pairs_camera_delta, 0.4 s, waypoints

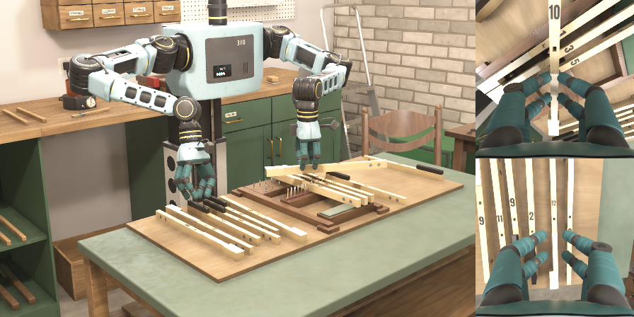R -107 91 1606, 11 99 -3, -78 7 -63, 22, tips 19 -19 131, 19 19 131, -19 19 131, -19 -19 131. L 203 18 1778, 3 96 29, 13 29 -95, 5, tips 19 10 130, 19 -11 131, -19 -11 130, -19 11 130. Base. Camera 652, -2 -96 -29

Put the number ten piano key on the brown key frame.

R: position x=+0 y=+0 z=+0 grip=+1 thumb thumb_x=+0 thumb_y=+0 thumb_z=+0 index index_x=+0 index_y=+0 index_z=+0 middle middle_x=+0 middle_y=+0 middle_z=+0 ring ring_x=+0 ring_y=+0 ring_z=+0 | L: position x=-51 y=+2 z=-4 rotation rx=+1.7 ry=+36.7 rz=+11.3 grip=-5 thumb thumb_x=+0 thumb_y=-23 thumb_z=-13 index index_x=+0 index_y=+37 index_z=-26 middle middle_x=+0 middle_y=+36 middle_z=-25 ring ring_x=+0 ring_y=-34 ring_z=-23 | base forward=+0 left=+0 turn_left=+0.0
